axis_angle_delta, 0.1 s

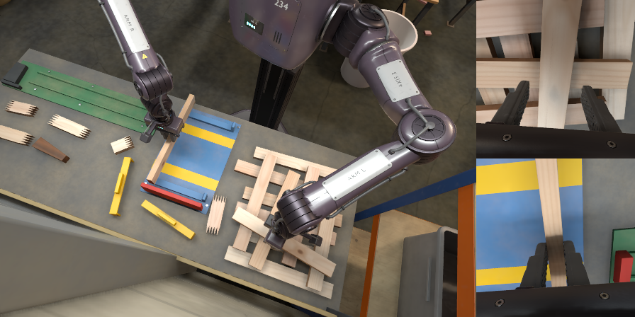R 464 -127 106, 1 0 -100, 27 -96 0, 18. L 525 340 108, 0 0 -100, 100 8 0, 59. Base. Camera 699 261 933, -35 -17 -92, -57 82 6

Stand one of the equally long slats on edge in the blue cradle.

right position: 0.0 -0.2 -1.6; gripper: 0.0
left position: -0.1 1.4 -2.7; rotation: 0.31 -0.86 -0.40 0.2
base: 0.0 0.0 0.0
